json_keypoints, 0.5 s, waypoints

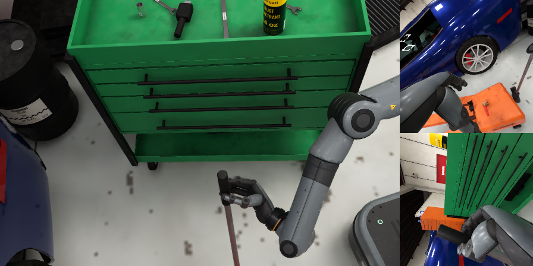R 692 -207 843, 87 -35 34, -22 -90 -37, 20, tips 15 21 124, 24 57 123, 6 58 123, -13 56 120. L 556 243 921, 0 0 -100, -100 0 0, 96, tips 17 13 122, 29 -106 123, 6 -107 125, -18 -107 121. Camera 753 206 1907, -3 -49 -87, -95 28 -12
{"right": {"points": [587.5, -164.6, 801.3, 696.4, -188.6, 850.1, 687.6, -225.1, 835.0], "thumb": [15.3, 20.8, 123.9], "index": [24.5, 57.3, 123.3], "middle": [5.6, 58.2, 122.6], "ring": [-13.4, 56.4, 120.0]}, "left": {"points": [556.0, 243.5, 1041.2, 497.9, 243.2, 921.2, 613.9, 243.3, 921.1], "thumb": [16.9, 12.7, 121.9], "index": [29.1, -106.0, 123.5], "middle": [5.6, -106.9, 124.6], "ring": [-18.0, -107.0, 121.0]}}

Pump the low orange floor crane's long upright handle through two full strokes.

{"right": {"points": [604.2, -77.5, 826.5, 713.4, -99.0, 873.0, 707.9, -123.2, 868.0], "thumb": [20.2, 57.8, 111.7], "index": [23.5, 44.7, 117.7], "middle": [5.6, 54.6, 121.1], "ring": [-13.5, 54.7, 119.4]}, "left": {"points": [556.5, 241.5, 1040.9, 498.4, 241.4, 920.9, 614.4, 241.6, 920.8]}}
